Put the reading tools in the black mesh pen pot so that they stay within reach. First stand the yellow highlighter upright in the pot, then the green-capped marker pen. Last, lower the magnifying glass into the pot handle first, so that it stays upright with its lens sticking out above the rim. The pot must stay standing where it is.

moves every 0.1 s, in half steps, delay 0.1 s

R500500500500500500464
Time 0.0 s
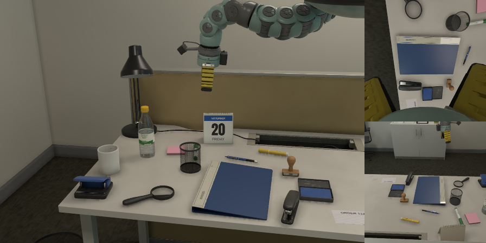C520 R519595587490599510506490599087e561545564

R515502516
R539506540500502502500
R563510562503508506500
R575512572505514507500
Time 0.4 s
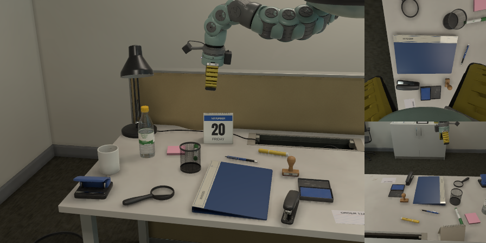C520 R526595594488599511508490599079e566547564

R580512578506518509500
R583512579506520511500
R583512579506522513500
R582514577506522513500
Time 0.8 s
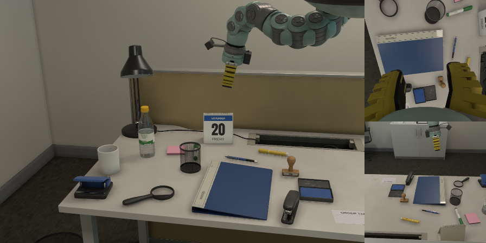C520 R543598610482597516523488597053e575552567

R581512580505522515500
R581512580505522515500
R581512582505522515500
R581512580505522517500
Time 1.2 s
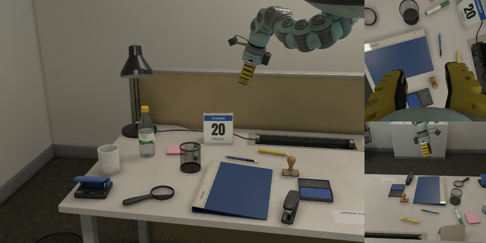C520 R560600626474594523539488591053e582555574

R581510580503522518500
R580510578503522518500
R581508580503522520500
R581508582503522520500
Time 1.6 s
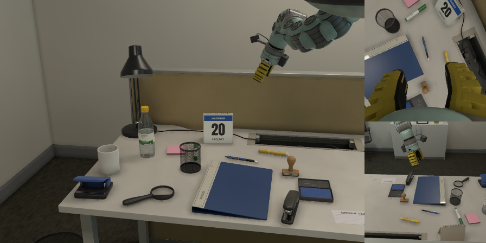C520 R577603642466589530554492584053e588558586

R578508578501520520500
R575508572501518518500
R570506565500514512500
R558508555499508508500
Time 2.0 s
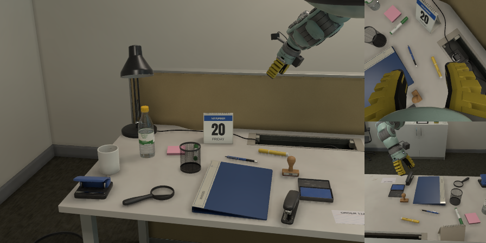C520 R593605657460585535564499577053e597560601

R541504538
R519502517500502502500
hold
hold
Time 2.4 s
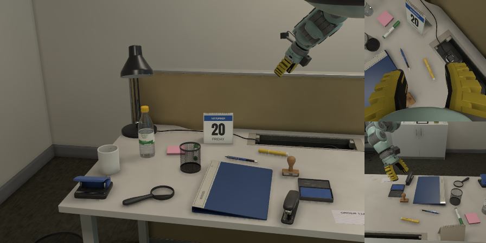C520 R598605662458584536566500575053e602561606

hold
R500500500
hold
R500504500e504510497
R500514498e504518497
R500524498e502526498
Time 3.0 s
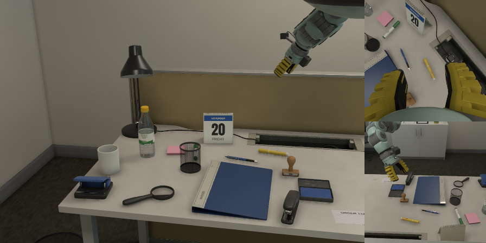C520 R598607662459584536566500575053e603562606

R500532500e500532500
R500540500e500540500
R500548500e500546500
R500556500e502550500
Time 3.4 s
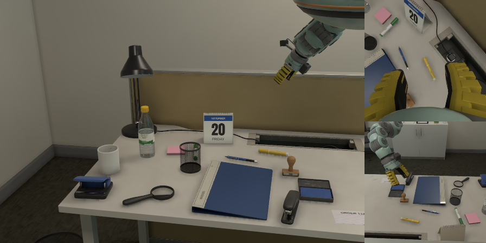C520 R598616662459584536566500575053e603570606

R500554500e502548500
R500546500e500544498
R500542500e500544500
R500544500e500544498
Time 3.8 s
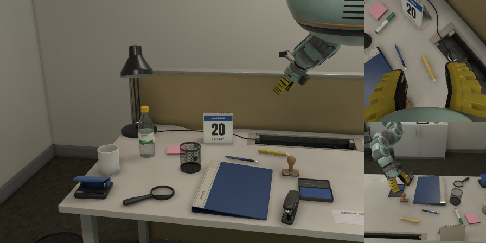C520 R598625662459584536566500575053e603580606

R500542500e498542500
R500542500e498544500
R500548500e500548500
R500548498e500548498
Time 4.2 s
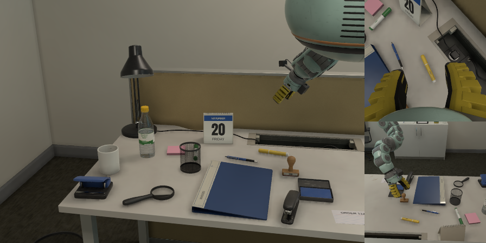C520 R598634662459584536566500575053e603589606

R500546500e500546500
R500544500e500546500
R500546500e500546500
R500548500e500546500
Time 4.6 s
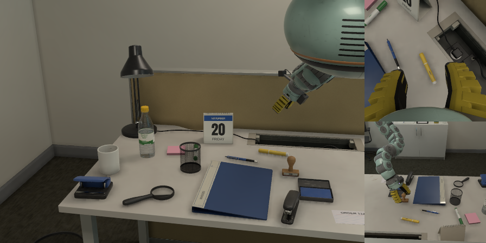C520 R598644662459584536566500575053e603599606

R500548500e500546500
R500544500e500546500
R500542500e500546500
R500546500e500546500
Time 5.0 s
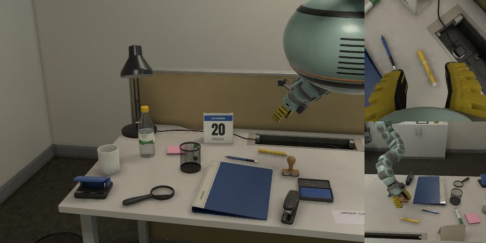C520 R598653662459584536566500575053e603609606

R500546500e500546500
R500548500e500546500
R500546500e500546500
R500544500e500544500
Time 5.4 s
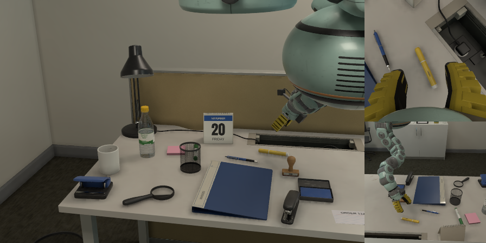C520 R598663662459584536566500575053e603618606

R500542500e500544500
R500538500e498542500
R500530500e498536500
R500520500e498524500
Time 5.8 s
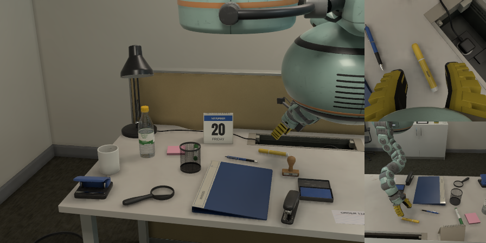C520 R598671662459584536566500575053e603627606

Re500512500
hold
hold
hold
R500502500
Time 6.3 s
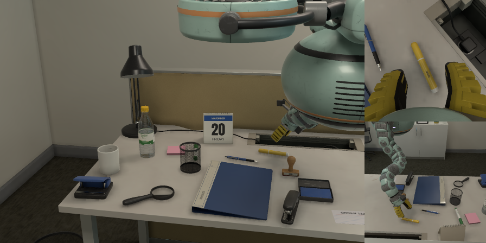C520 R598672662459584536566500575053e603628606

hold
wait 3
R510526498
R521550494500502498500
R527558491
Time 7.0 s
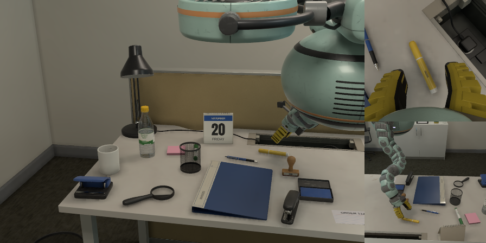C520 R600677662459584536566500575053e604630606

R527550493500504500500
R518544497500502500500
R508540497
R502534498
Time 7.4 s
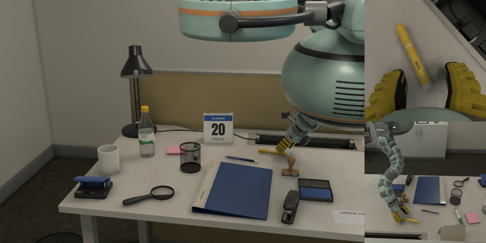C520 R604687661460584536567500574053e608634605

R500526498
R502514500
hold
hold
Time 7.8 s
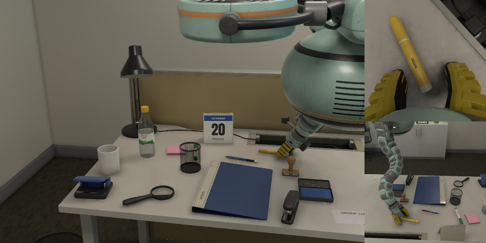C520 R604690661460584536567500574053e609636605

hold
hold
R498502500500500500460
R498502500500500500460
R498502500500500500460
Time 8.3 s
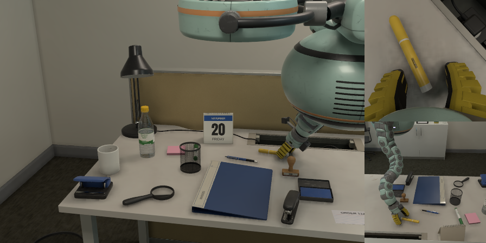C520 R604690661460584537567499574053e609636605

hold
R496502499498500502460
R498504498
hold
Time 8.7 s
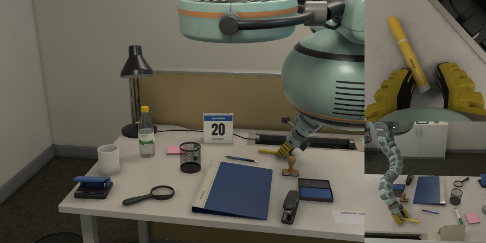C520 R605690662460584537567500574025e609636605

hold
R495504495500498500500
hold
hold
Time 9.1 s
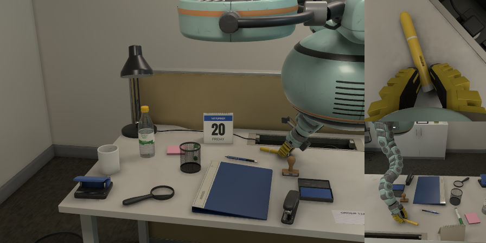C520 R604690661460584537567499574015e609636605

R497504496498500500495
hold
R498504498
hold
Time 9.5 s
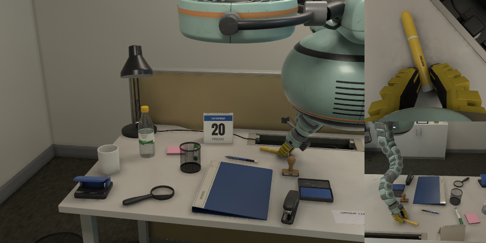C520 R604690661460584536567500574014e609636605

hold
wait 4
R496482499
R492460501
R475442510
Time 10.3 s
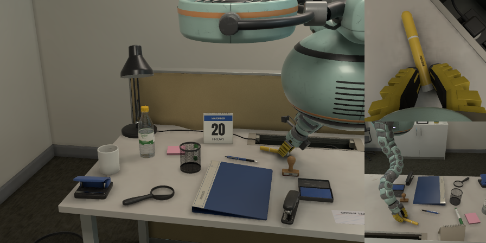C520 R603686661460584536567500574014e608634605

R457436520502498500500
R431434526506492497500
R418436530511482494500
R407440528521468490500
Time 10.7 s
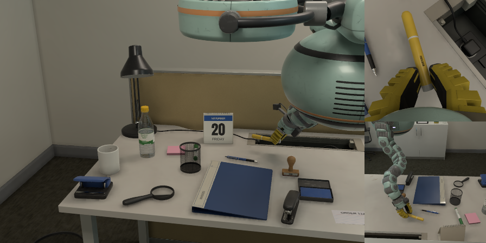C520 R591673666459584537562496578014e599627607

R407444524526460487500
R410450519530454485500
R414454517531454482500
R417458512533452482500
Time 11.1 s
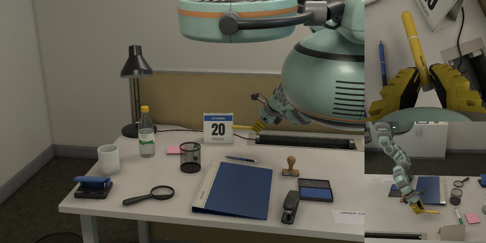C520 R572662670457581540534473590014e591623608

R416460508535452482500
R415462502533454482500
R415462500533454482500
R417462500535454480500
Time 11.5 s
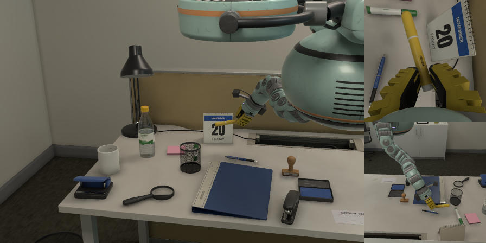C520 R554654671454577544498450587014e584620608

R420464495537454479500
R423466489537456479500
R424468485535456480500
R428472480535458478500e474498492
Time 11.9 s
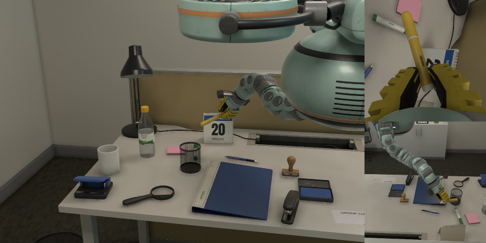C520 R538647670451573547463433565014e578618607

R431474477537458477500
R435474475537458477500
R440478470537458477500
R445480465536458476500
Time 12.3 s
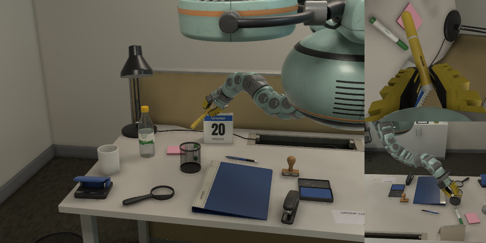C520 R524642665448569551437429531014e572618605

R449482462538460475500
R453484461538462475500
R457486461538462475500
R463488460540462475500
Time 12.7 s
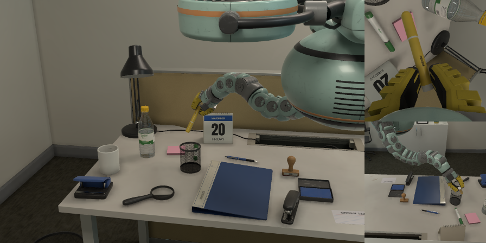C520 R514638657446565554421440493014e568618599

R466490457540462473500
R472494456540462473500
R476496457538464473500
R481500459540466471500
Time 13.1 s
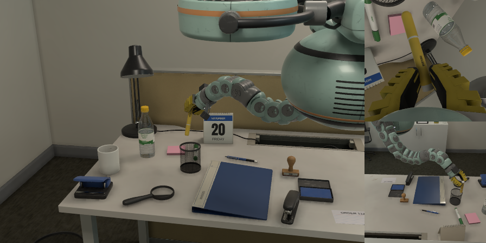C520 R508637648443560557418463456014e567620593

R483502458540466471500
R486508456540466471500
R491512457536470476500
R495510472524482484500
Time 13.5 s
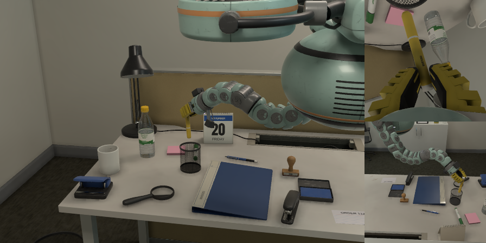C520 R505638639442556559427495432014e568624587

R496502490
hold
hold
R495510495494506511500
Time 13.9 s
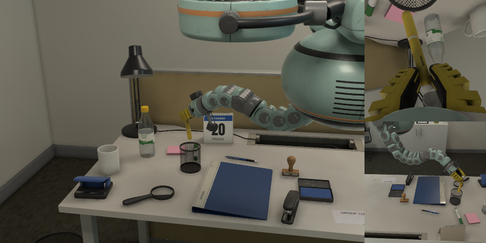C520 R504638637442555560429500430014e568624586

R490520491487514520500
R492534491485514521500
R495546493489510516500
R499560496
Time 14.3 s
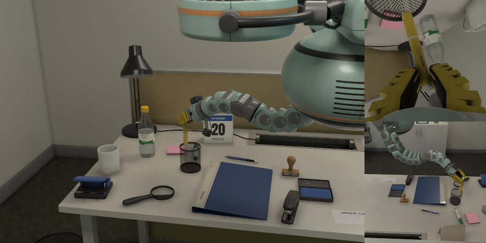C520 R502645636440552560424485437014e569627584

R500566498498502502500
R502568500
R502558500
R502546500
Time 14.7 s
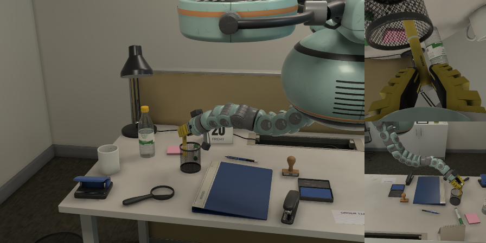C520 R502658636440552561423484438014e570631585

R502534500
R502520500
hold
hold
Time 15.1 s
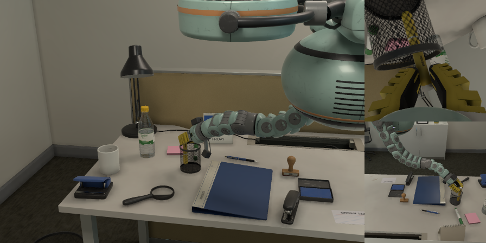C520 R502662636440552560424484438014e571632585

R498498500500500500514
hold
hold
hold
hold
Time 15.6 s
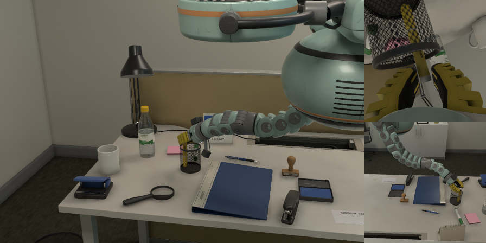C520 R502662636440552560423484438027e571632585

hold
hold
hold
hold
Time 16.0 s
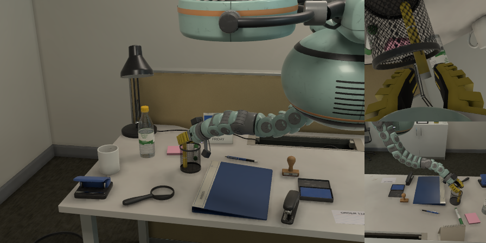C520 R502662636440552560424484438027e571632585

hold
hold
hold
R510484490500500500529
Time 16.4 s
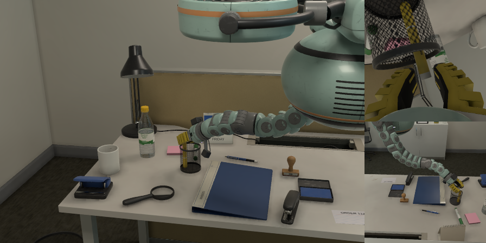C520 R502662636440552560423484438027e571632585

R521464480
R527442477
R524430486503498495500
R507428507515488481500
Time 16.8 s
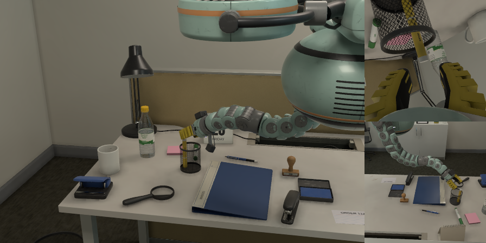C520 R507651632440552560424485437050e574630580

R494440521529478467500
R489454528533474458500
R492464526533472456500
R494472525533470456500
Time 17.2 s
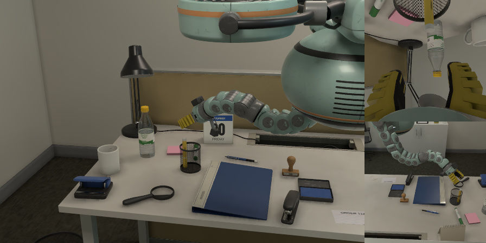C520 R506641637444555561436519425057e570626586

R494476525533470456500
R494476525531470456500
R494476525531470456500
R498478525531468456500
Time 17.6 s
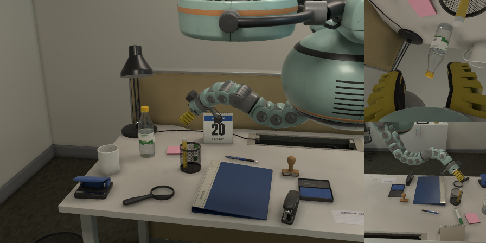C520 R505636642448558563465553423057e566621593

R500480524529468454500
R500482524529468454500
R500482524529468454500
R504486522527466455500
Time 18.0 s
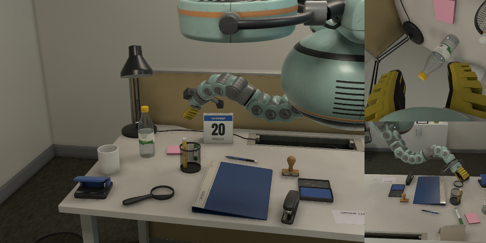C520 R505632648454561564508575434057e564616598

R506484523525466455500
R508484523525466455500
R509486519525466455500
R511490518525464455500
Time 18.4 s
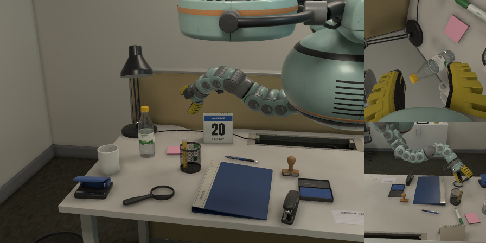C520 R506629652458564564542577451057e563612603

R513492518525464455500
R515494518522464454500
R517494517521464454500
R517494515521464454500
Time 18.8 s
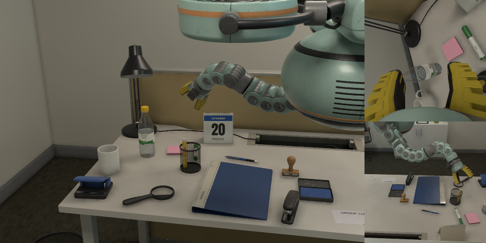C520 R509627655463566565574563478057e564609606

R517494515521464454500
R517496513521464454500
R517496513519462454500
R519494515519462454500
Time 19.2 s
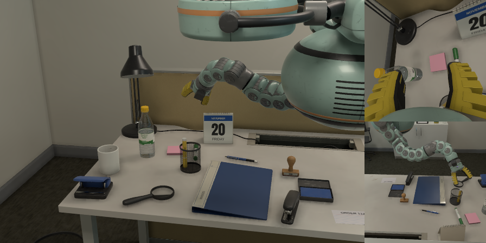C520 R513627658469569565594532512057e565606609

R517494515517462455500
R518490523515464457500
R519488529512468463500
R514490524508480476500
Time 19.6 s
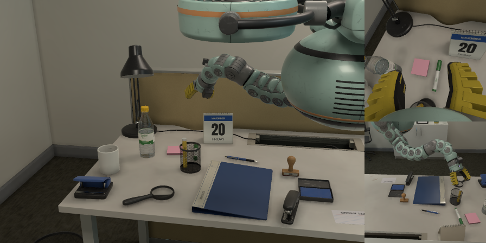C520 R516625663472570566594505534057e565603612

hold
hold
hold
hold
R502506500
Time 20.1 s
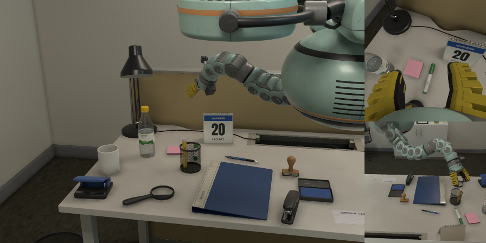C520 R517624664473571565593500538057e565602612

R502516500
R502528500e506518497
R500538500e502534500
R498544498e500546498
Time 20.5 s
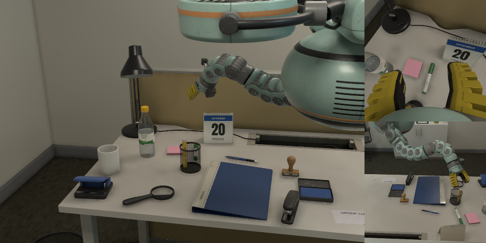C520 R518630664474571565593500537057e566606612

R498544500e500548500
R498546500e500548500
R500532500e498538502
Re500518502
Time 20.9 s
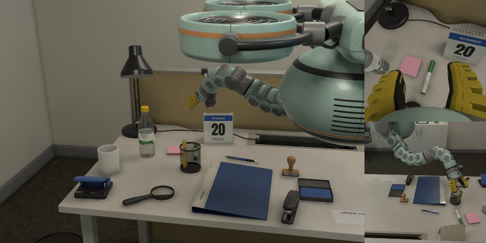C520 R517638664473571565593500537057e566616612

R500502502
hold
hold
hold
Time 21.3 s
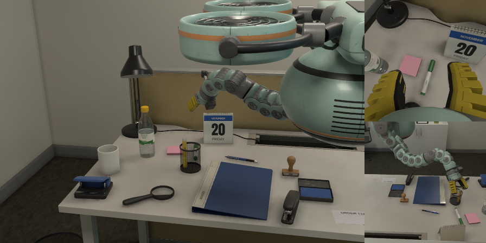C520 R517639664473571566593500537057e565616611

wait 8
R500502500
R500510500e500510500
R500522500e500524502
R500536500e502536500
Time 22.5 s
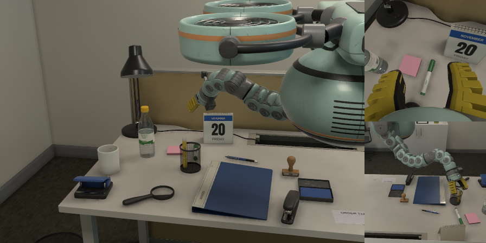C520 R517642664473571565593501537057e565619611

R500546500e502542500
R500546500e504542499
R500544500e502542500
R500544500e500544500
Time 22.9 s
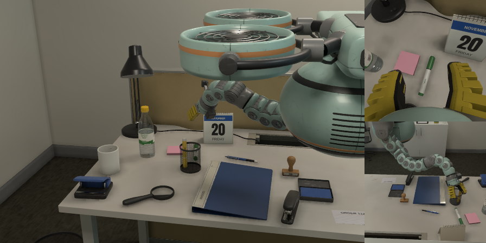C520 R517650664473571566593500537057e565627611

R500548498e500548500
R500546500e500548500
R500548500e500546498
R500548500e500546500
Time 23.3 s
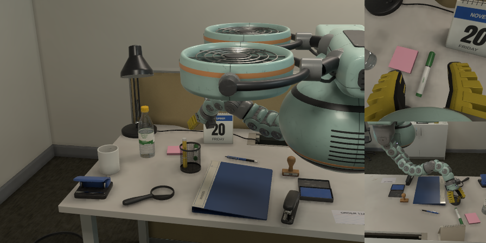C520 R517660664473571566593500537057e566637611

R500548500e500550498
R500546500e500550500
R500546500e500548500
R500542500e498544500
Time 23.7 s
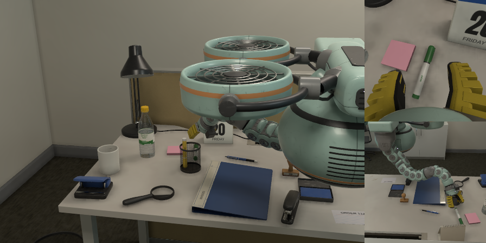C520 R517670664473571565593500537057e566647611

R500532500e498538500
R500516500
hold
hold
